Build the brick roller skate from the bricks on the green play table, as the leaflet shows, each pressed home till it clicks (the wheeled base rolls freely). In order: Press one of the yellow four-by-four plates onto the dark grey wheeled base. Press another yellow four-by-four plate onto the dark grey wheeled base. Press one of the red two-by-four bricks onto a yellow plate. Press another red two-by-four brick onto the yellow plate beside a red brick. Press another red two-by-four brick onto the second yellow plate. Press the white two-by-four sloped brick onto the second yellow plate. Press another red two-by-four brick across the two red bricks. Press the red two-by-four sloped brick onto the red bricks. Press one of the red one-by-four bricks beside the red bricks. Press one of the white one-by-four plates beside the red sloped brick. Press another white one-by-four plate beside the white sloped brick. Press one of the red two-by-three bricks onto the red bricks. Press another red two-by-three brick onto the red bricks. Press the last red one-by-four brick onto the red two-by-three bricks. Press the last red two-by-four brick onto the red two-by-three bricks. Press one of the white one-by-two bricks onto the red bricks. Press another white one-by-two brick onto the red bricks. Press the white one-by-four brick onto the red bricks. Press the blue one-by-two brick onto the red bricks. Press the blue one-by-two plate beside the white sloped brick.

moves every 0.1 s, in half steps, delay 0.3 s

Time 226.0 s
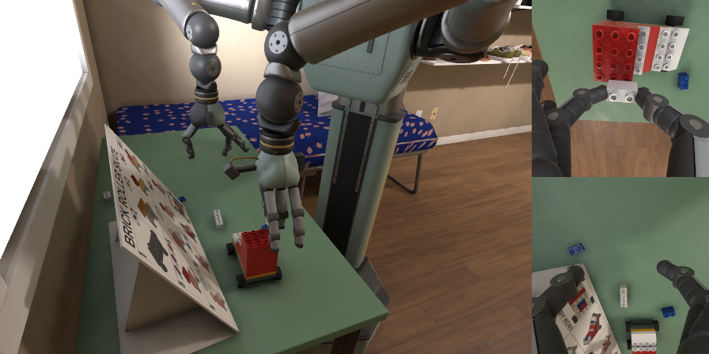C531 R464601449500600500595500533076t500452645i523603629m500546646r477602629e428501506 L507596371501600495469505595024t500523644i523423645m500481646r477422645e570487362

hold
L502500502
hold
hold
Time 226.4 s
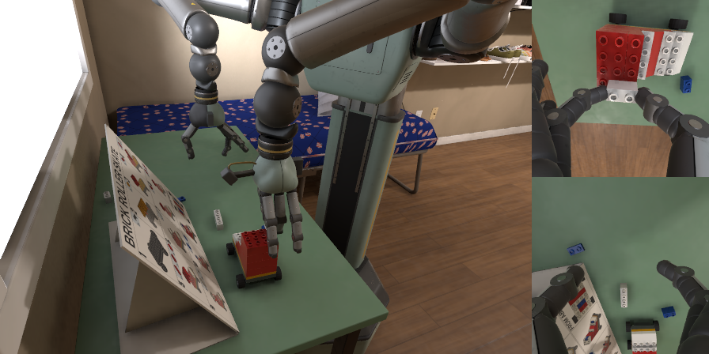C531 R464601449500600500595500533076t500452645i523603629m500546646r477602629e428501506 L506598369501600496469504595024t500523644i523423645m500481646r477422645e570488362

L502498500498502500500
L502500502
L502502502
L502504500500500502500
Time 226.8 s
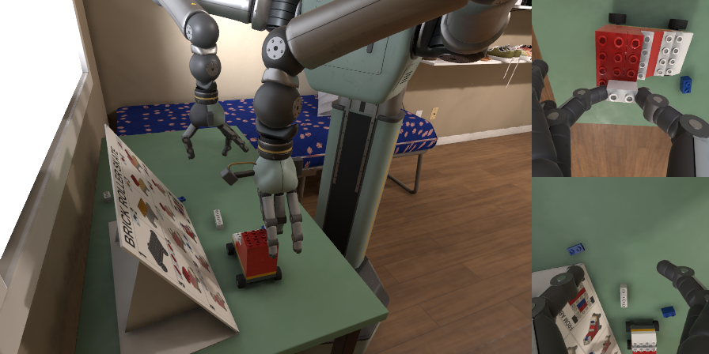C531 R464601449500600500595500533076t500452645i523603629m500546646r477602629e428501506 L506598370501600495469505595024t500523644i523423645m500481646r477422645e569489362

L502504500
hold
hold
L502504502
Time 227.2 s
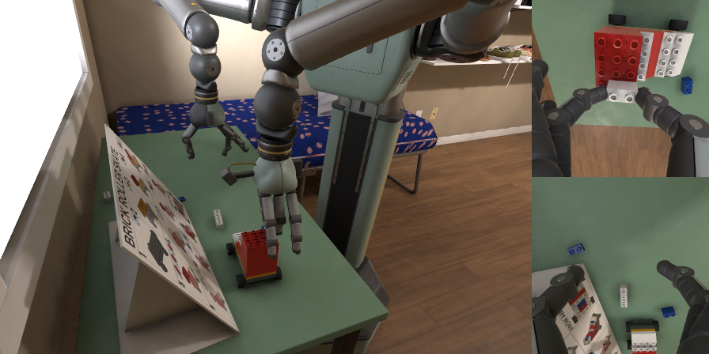C531 R464601449500600500595500533076t500452645i523603629m500546646r477602629e428501506 L506598370500600495469505595024t500523644i523423645m500481646r477422645e569489362

L502508502
L504512500
L504512500
hold
